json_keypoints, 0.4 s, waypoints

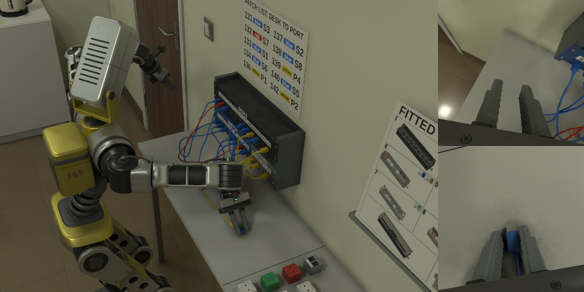R 422 -259 16, 0 -64 -77, -100 -1 0, 22. L 408 330 307, 56 13 -82, 23 -97 0, 23. Base. Camera -209 -1341 1245, 37 73 -57, 89 -45 0
{"right": {"points": [422.0, -182.5, 108.4, 442.9, -259.4, 16.2, 401.0, -259.6, 16.4]}, "left": {"points": [340.7, 314.9, 404.9, 412.5, 309.2, 306.6, 402.8, 351.0, 306.5]}, "base": [0.0, 0.0, 0.000]}

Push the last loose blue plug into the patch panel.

{"right": {"points": [422.1, -175.6, 107.9, 432.1, -252.3, 15.7, 412.1, -252.4, 15.8]}, "left": {"points": [340.3, 314.1, 404.3, 412.1, 308.5, 305.9, 402.4, 350.2, 305.8]}}
